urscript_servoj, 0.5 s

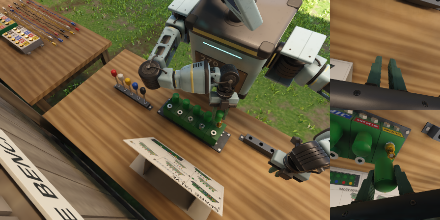R joints 97 -5 -86 118 64 -99 87, 286 118 185, 28 17 -95, -52 85 0, 35. L joints 95 82 -79 121 88 -89 38, 374 408 171, 0 -1 -100, 1 100 -1, 14. Torso joints 472. Base. Camera 741 174 904, -41 -33 -85, -59 81 -3
servoj([1.6991, -0.0885, -1.4946, 2.0512, 1.1166, -1.7223, 1.5184]) # right
rq_move(174) # right
servoj([1.6592, 1.4284, -1.3753, 2.1033, 1.5366, -1.5613, 0.6661]) # left
rq_move(222) # left
set_torso([0.472])
set_base([0.000, 0.000, 0.0000])

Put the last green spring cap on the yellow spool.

servoj([1.6757, -0.1455, -1.5266, 2.0093, 1.0747, -1.7184, 1.5720]) # right
rq_move(255) # right
servoj([1.6587, 1.4302, -1.3756, 2.1030, 1.5371, -1.5594, 0.6641]) # left
set_base([0.000, 0.000, 0.0001])
